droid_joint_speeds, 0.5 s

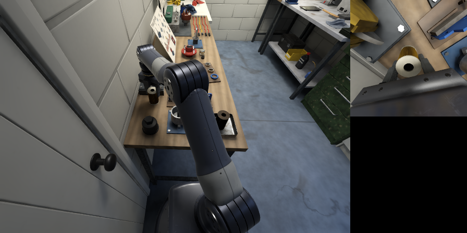R joints -27 55 43 0 82 -129, 603 273 67, 0 0 -100, -41 -91 0, 55. Torso joints 437. Base. Camera 17 154 597, 62 0 -78, 0 -100 0

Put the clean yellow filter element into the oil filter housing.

[0.00, -0.04, -0.12, 0.00, 0.17, 0.00, 0.59, 0.000, 0.000, 0.000, 0.000]
